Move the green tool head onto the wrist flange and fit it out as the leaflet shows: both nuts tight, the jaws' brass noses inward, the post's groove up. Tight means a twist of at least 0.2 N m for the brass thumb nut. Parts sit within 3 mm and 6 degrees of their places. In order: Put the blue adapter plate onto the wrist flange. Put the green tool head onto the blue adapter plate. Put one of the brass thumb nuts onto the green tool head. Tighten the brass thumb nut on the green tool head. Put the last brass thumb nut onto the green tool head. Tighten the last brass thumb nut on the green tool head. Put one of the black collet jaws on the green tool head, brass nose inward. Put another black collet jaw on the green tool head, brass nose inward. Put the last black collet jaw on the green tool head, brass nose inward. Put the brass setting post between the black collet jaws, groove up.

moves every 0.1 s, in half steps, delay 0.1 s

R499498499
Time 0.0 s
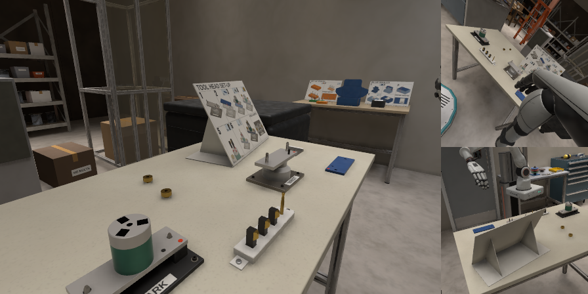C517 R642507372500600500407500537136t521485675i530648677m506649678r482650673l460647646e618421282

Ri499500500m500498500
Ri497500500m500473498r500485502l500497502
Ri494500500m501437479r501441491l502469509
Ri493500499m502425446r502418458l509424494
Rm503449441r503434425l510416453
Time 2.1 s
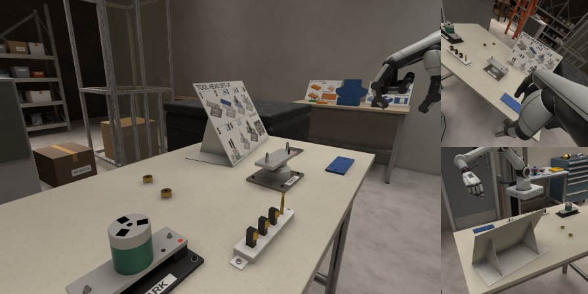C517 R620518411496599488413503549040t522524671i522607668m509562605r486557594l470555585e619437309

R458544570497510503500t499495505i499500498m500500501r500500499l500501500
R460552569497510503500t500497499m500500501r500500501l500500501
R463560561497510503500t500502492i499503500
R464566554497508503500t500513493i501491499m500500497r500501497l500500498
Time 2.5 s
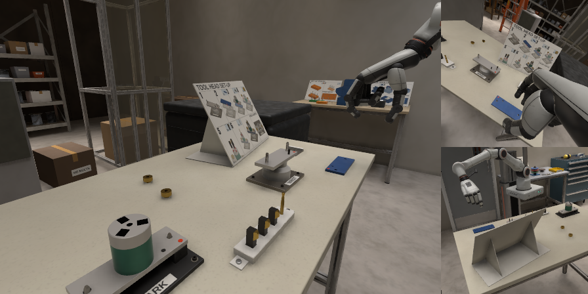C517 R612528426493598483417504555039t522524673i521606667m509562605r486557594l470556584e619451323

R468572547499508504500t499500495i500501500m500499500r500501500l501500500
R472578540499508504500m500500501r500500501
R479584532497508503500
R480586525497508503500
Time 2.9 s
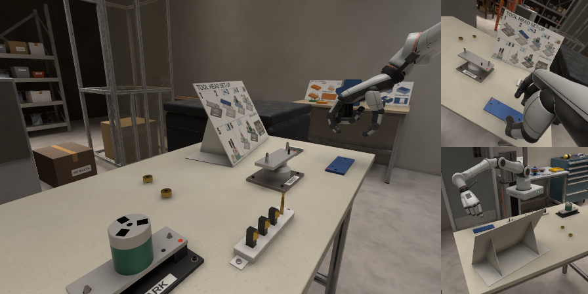C517 R605545436490597479420504560036t521526666i521606667m509562605r486557594l470556584e618468333

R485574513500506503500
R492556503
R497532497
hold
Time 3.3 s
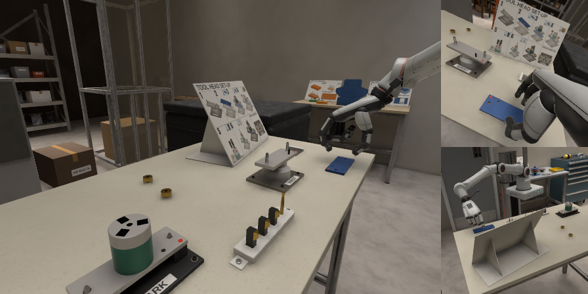C517 R602559439488597478422504562038t521526666i521607667m509562606r486557594l470556584e617479337

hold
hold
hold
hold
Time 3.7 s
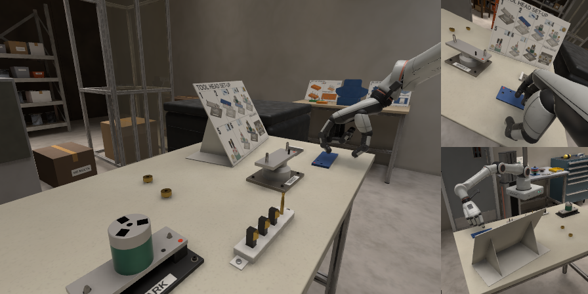C517 R602560439488597479422503562038t521526666i521607667m509562606r486557594l470556584e617478337

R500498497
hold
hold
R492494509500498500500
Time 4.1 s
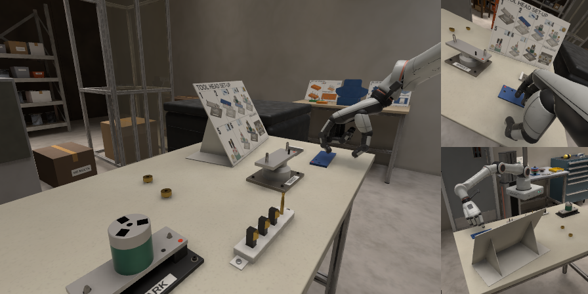C517 R603560439488597479422503562038t521526666i521607667m509562606r486557594l470556584e617478337

R486492522500496500500
R484494523
R487496515500498500500e497606519
R492498506500498500500e499580507
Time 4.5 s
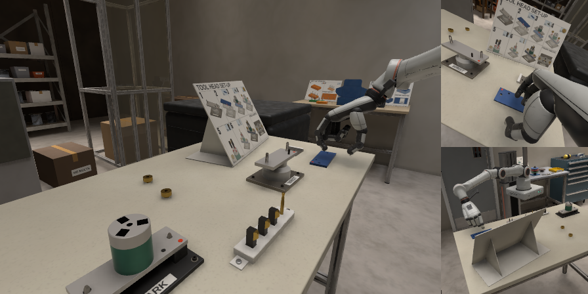C517 R600559443488597479421504561038t521526666i521607667m509562606r486557594l470556584e616489339

Re501534501
hold
hold
hold
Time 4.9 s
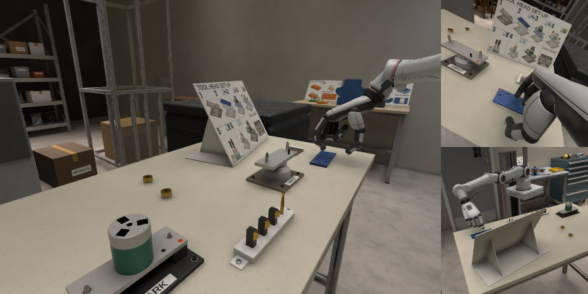C517 R600559444488597479420504560038t521526666i521607667m509562606r486557594l470556584e616499340

R498496496
hold
hold
R501498493e500466497 B501499500
R501498490 B502497500
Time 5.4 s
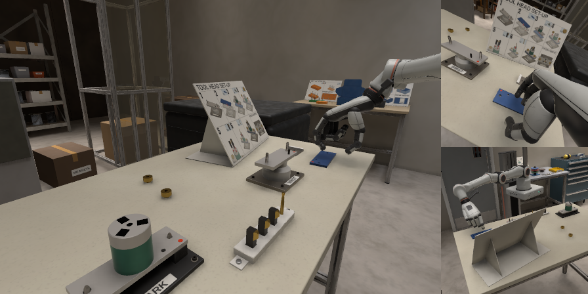C517 R600559444488597479420504560038t521526666i521607667m509562606r486557594l470556584e616499340

R502496486 B503495500
R501500482 B503493500
R502498477 B504491500
R503496476 B506490500
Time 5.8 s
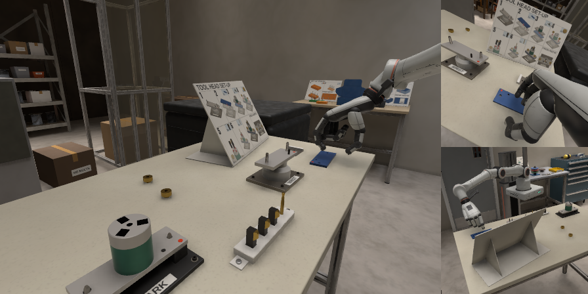C517 R600559443488597478420504560038t521526666i521607667m509562606r486557594l470556584e616486341

R503496473 B507489500
R503498470 B507488500
R504498469 B507487500
R504496469 B507487500
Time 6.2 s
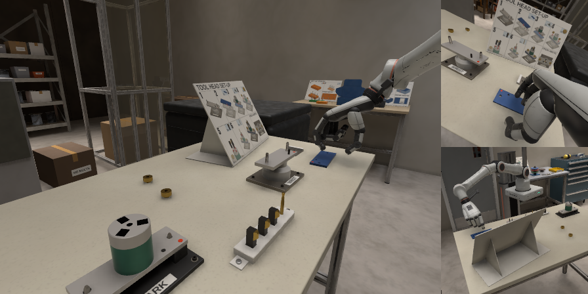C517 R599559443488597479420503560038t521526666i521607667m509562606r486557594l470556584e615474343

R503498470 B507487500
R504498469 B507487500
R504498471 B507488500
R503496473 B506489500
